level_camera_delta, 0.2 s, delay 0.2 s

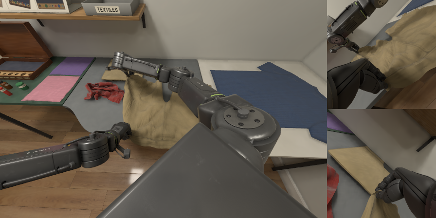R -228 447 590, -6 99 13, -6 -13 99, 0, tips 10 31 104, 18 40 105, 1 42 105, -11 39 102, -23 39 92. L -159 474 191, 1 100 9, -16 9 -98, 0, tips 12 -31 105, 19 -44 106, 3 -43 107, -11 -38 102, -23 -40 92. Base. Head -41 54. Camera 535, 0 82 58, 100 0 0

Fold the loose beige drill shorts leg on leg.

R527441498512495506500t508535480i497482490m503491495r500499500l500501500 L516466498503502499500t505464480i496523488m501514492r500499501l500499500 B500500500 E501500
